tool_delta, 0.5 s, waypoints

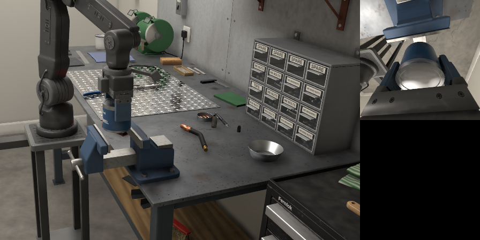R -141 397 1042, 0 100 0, 43 0 -90, 75. Camera 583, 2 37 93, 100 -6 0

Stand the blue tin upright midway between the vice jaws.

R500500540500500498494
